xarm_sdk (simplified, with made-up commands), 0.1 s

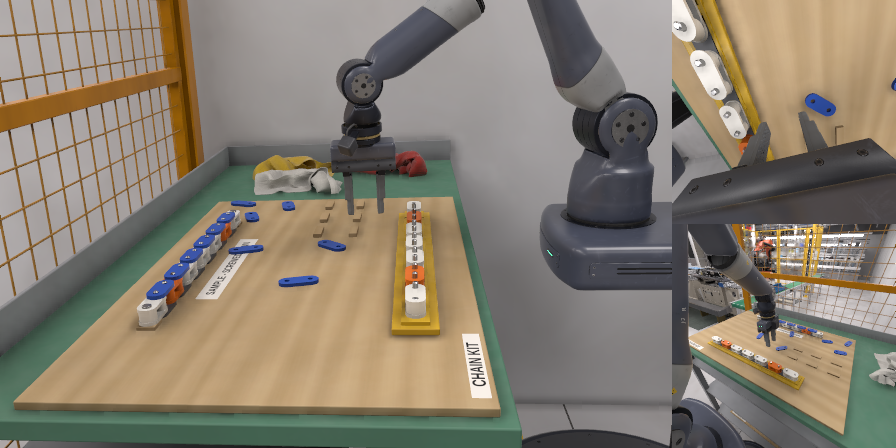R 500 75 96, 0 -9 -100, 100 9 -1, 42. Base. Camera 398 1256 422, 13 -95 -29, -99 -12 -5
arm.set_servo_cartesian([499.7, 75.4, 96.0, -179.3, 5.2, 95.0])
arm.set_gripper_position(325)
base.move(0.0, 0.0, 0.0)

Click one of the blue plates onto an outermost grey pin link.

arm.set_servo_cartesian([542.6, 40.4, 96.4, -179.8, 7.7, 97.0])
base.move(0.0, -0.1, 0.0)
